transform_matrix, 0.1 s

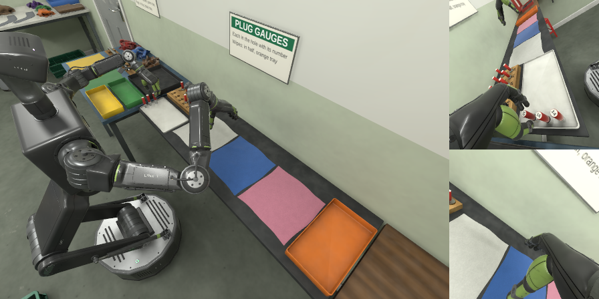R 555 -212 178, 0 0 -100, 100 0 0, 96, tips 15 -12 123, 21 106 124, 4 106 125, -13 107 122, -28 104 102. L 476 333 75, 0 0 -100, -42 91 0, 28, tips 15 -25 124, 24 -68 125, 6 -68 125, -10 -40 66, -21 -39 60. Base. Camera 123 -766 794, 41 51 -75, 77 -64 -1
right matrix: 0.000 1.000 -0.002 0.555 1.000 0.000 -0.001 -0.212 -0.001 -0.002 -1.000 0.178; gripper: 0.096; thumb: 0.015 -0.012 0.123; index: 0.021 0.106 0.124; middle: 0.004 0.106 0.125; ring: -0.013 0.107 0.122; little: -0.028 0.104 0.102
left matrix: -0.909 -0.417 0.001 0.476 -0.417 0.909 -0.002 0.333 -0.001 -0.002 -1.000 0.075; gripper: 0.028; thumb: 0.015 -0.025 0.124; index: 0.024 -0.068 0.125; middle: 0.006 -0.068 0.125; ring: -0.010 -0.040 0.066; little: -0.021 -0.039 0.060
base: 0.000 0.000 0.000

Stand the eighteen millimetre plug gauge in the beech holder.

right matrix: -0.001 1.000 -0.001 0.555 1.000 0.001 0.000 -0.212 0.000 -0.001 -1.000 0.178
left matrix: -0.909 -0.416 0.002 0.477 -0.416 0.909 -0.002 0.333 -0.001 -0.002 -1.000 0.069; thumb: 0.015 -0.026 0.124; middle: 0.006 -0.069 0.125
